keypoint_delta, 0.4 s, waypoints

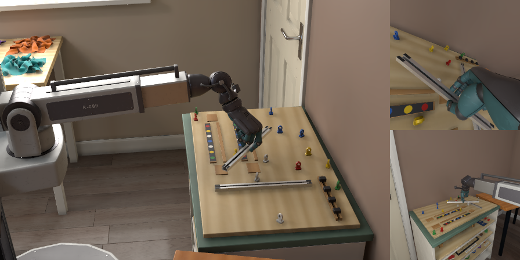R 143 920 1492, -6 100 2, 84 6 -54, 17, tips 15 31 122, 24 63 122, 6 63 123, -8 28 64, -17 31 57. Base. Camera 1793, -2 50 87, 100 3 0

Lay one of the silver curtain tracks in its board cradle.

R507503615500499475482498511t501510497i499496499m500494498r500500500l501500501
